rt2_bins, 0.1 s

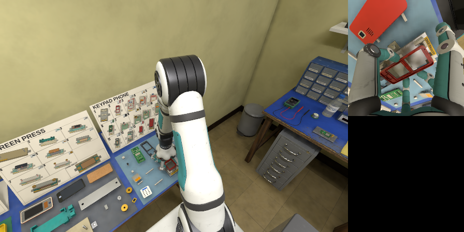R 440 -134 31, 1 -1 -100, -2 100 -1, 53, tips 0 -34 136, 94 -30 143, 20 28 136, -20 28 136, -94 -30 143. Base. Camera 8 137 850, 58 -43 -69, -60 -80 0

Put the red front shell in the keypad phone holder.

0 128 128 127 129 130 128 194 128 128 128 128 128 128 128 128 128 128 128 128 128 128 128 128 128 128
